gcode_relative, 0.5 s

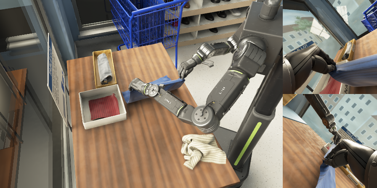R 360 98 983, 24 37 -90, 53 72 44, 0, tips 12 31 105, 16 40 105, 3 41 107, -10 38 103, -23 40 92. L 579 280 985, 52 -18 -84, -80 26 -55, 0, tips 13 -31 105, 21 -38 104, 5 -39 106, -11 -38 103, -24 -40 92. Base. Camera 133 1060 1906, 31 -60 -74, -90 -43 -3

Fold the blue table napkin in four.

T1 G91 G1 X-25.4 Y31.6 Z-36.4 A-1.0 B1.5 C0.4 S0.5
T2 G91 G1 X-26.3 Y31.3 Z-37.5 A0.2 B0.7 C0.4 S0.0
